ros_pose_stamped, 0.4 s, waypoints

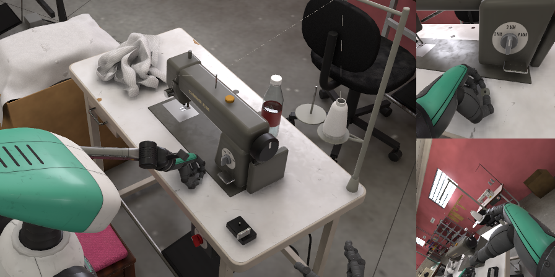R 543 -265 312, 20 98 1, 98 -20 8, 96, tips 15 -12 123, 21 106 124, 4 106 125, -13 107 122, -28 104 102. L 610 279 -3, 26 -44 -86, -87 -50 0, 7, tips 18 -32 106, 18 -63 107, 6 -44 65, -10 -40 58, -21 -40 53. Camera -93 -698 1315, 43 58 -69, 82 -57 4
right_pose: {position: {x: 0.5426, y: -0.2653, z: 0.3122}, orientation: {x: -0.526, y: -0.465, z: -0.569, w: 0.429}}
right_gripper: {position: 0.0960}
right_thumb: {thumb_x: 0.0149, thumb_y: -0.0120, thumb_z: 0.1231}
right_index: {index_x: 0.0211, index_y: 0.1056, index_z: 0.1242}
right_middle: {middle_x: 0.0039, middle_y: 0.1063, middle_z: 0.1253}
right_ring: {ring_x: -0.0126, ring_y: 0.1067, ring_z: 0.1216}
right_little: {little_x: -0.0281, little_y: 0.1044, little_z: 0.1022}
left_pose: {position: {x: 0.6095, y: 0.2795, z: -0.0029}, orientation: {x: 0.834, y: -0.483, z: 0.232, w: 0.132}}
left_gripper: {position: 0.0068}
left_thumb: {thumb_x: 0.0176, thumb_y: -0.0315, thumb_z: 0.1056}
left_index: {index_x: 0.0178, index_y: -0.0630, index_z: 0.1070}
left_middle: {middle_x: 0.0061, middle_y: -0.0437, middle_z: 0.0653}
left_ring: {ring_x: -0.0095, ring_y: -0.0405, ring_z: 0.0580}
left_little: {little_x: -0.0211, little_y: -0.0396, little_z: 0.0526}

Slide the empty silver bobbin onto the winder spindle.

right_pose: {position: {x: 0.5429, y: -0.2652, z: 0.3121}, orientation: {x: -0.526, y: -0.465, z: -0.569, w: 0.429}}
left_pose: {position: {x: 0.6083, y: 0.2774, z: 0.0023}, orientation: {x: 0.828, y: -0.489, z: 0.237, w: 0.140}}
left_gripper: {position: 0.0000}
left_thumb: {thumb_x: 0.0186, thumb_y: -0.0425, thumb_z: 0.1015}
left_index: {index_x: 0.0199, index_y: -0.0536, index_z: 0.1028}
left_middle: {middle_x: 0.0061, middle_y: -0.0442, middle_z: 0.0633}
left_ring: {ring_x: -0.0100, ring_y: -0.0414, ring_z: 0.0568}
left_little: {little_x: -0.0208, little_y: -0.0400, little_z: 0.0519}
